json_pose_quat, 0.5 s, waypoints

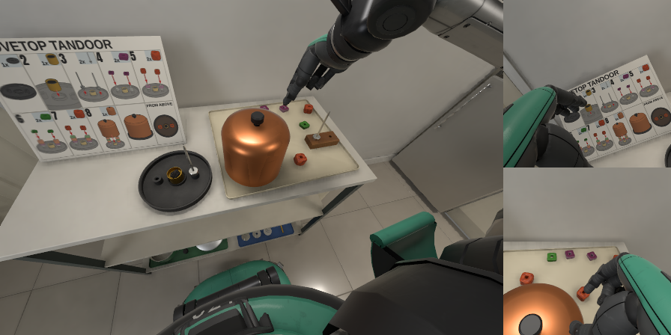R 442 -239 242, 19 31 -93, 80 -60 -4, 24, tips 15 19 124, 15 74 126, 6 43 74, -10 40 66, -21 39 60. L 396 271 365, 34 -25 -91, -94 0 -35, 96, tips 15 12 123, 21 -106 124, 4 -106 125, -13 -107 122, -28 -104 102. Base. Camera 147 -28 443, 53 -24 -82, -34 -94 6
{"right": {"position": [0.442, -0.239, 0.242], "rotation": [0.099, -0.880, -0.438, -0.155], "gripper": 0.024, "thumb": [0.015, 0.019, 0.124], "index": [0.015, 0.074, 0.126], "middle": [0.006, 0.043, 0.074], "ring": [-0.010, 0.040, 0.066], "little": [-0.021, 0.039, 0.060]}, "left": {"position": [0.396, 0.271, 0.365], "rotation": [0.036, -0.675, 0.706, -0.213], "gripper": 0.096, "thumb": [0.015, 0.012, 0.123], "index": [0.021, -0.106, 0.124], "middle": [0.004, -0.106, 0.125], "ring": [-0.013, -0.107, 0.122], "little": [-0.028, -0.104, 0.102]}, "base": [0.000, 0.000, 0.000]}

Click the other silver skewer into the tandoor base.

{"right": {"position": [0.436, -0.406, 0.233], "rotation": [0.087, -0.880, -0.438, -0.162], "thumb": [0.015, 0.020, 0.124], "middle": [0.006, 0.043, 0.073]}}
